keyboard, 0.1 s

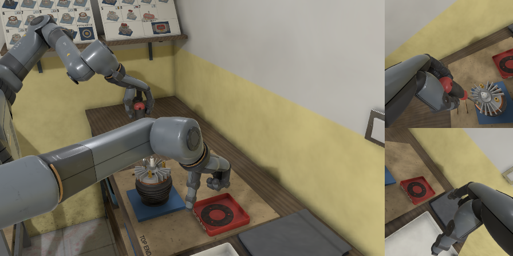R 28 455 599, 0 100 0, 68 0 73, 71, tips 17 -13 122, 29 105 124, 6 43 74, -13 40 66. L -176 389 939, -1 100 -1, -75 -1 -67, 39, tips 17 -19 123, 26 -75 124, 6 -75 124, -13 -40 66. Base. Camera 738, -1 43 90, 100 2 0

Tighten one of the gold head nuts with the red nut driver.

L> q12 x2 thumb 0 -3 0 index 0 2 0 middle 0 3 0
